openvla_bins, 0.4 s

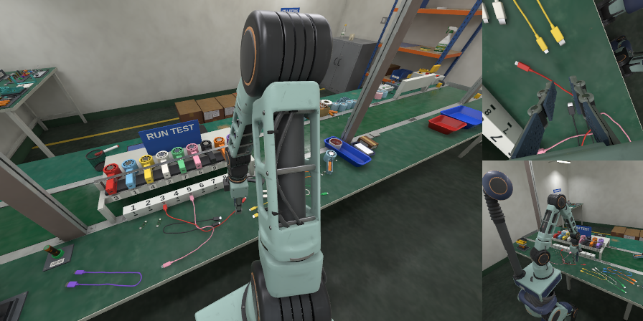R -14 191 743, -1 74 68, 18 67 -72, 27. Base. Camera 717, 0 -74 -67

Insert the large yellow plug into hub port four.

174 129 124 128 92 94 50 128 128 128
